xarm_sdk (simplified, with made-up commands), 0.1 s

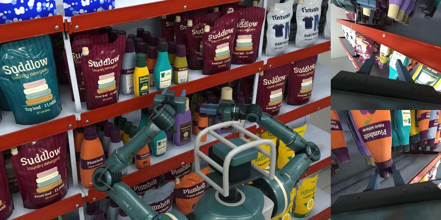R 452 -219 1243, 79 62 -5, -62 79 -1, 32. L 381 -16 1402, 70 -71 0, 71 70 1, 58. Base. Camera -830 854 2121, 73 -50 -47, -56 -83 0
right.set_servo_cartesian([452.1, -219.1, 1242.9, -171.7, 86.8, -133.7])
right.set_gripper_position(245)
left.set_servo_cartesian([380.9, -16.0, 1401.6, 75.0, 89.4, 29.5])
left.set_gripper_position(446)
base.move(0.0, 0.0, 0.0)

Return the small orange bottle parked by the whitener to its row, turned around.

right.set_servo_cartesian([481.7, -246.4, 1234.7, -175.6, 87.0, -154.4])
right.set_gripper_position(0)
left.set_servo_cartesian([390.7, -20.9, 1458.9, 6.5, 86.8, -22.6])
